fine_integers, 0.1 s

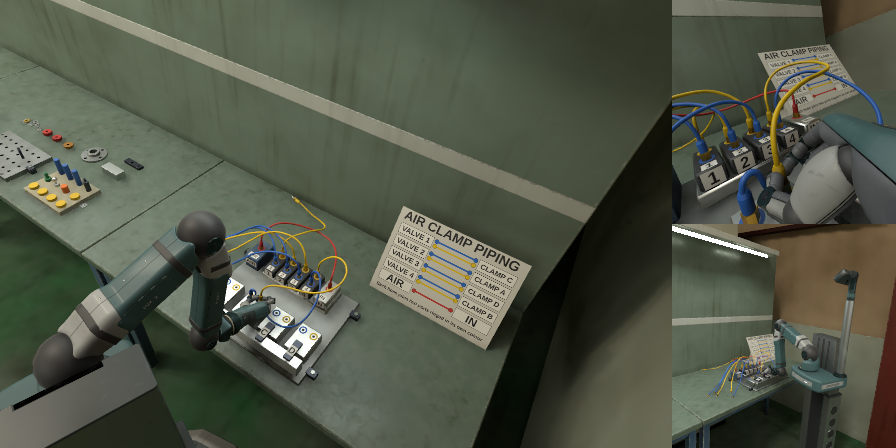R 175 -471 66, 63 -56 -54, -57 -80 17, 0, tips 25 37 106, 19 57 109, 7 45 63. Base. Camera -521 -116 1156, 54 -48 -70, -60 -80 9
17530,-47126,6617,23490,-6296,11822,0,2530,3699,10600,1855,5720,10914,679,4461,6276,0,0,0

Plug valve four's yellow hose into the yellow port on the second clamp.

17523,-47128,6600,23542,-6366,11789,0,2086,5809,9133,2338,3388,9278,677,4463,6267,-4,0,5
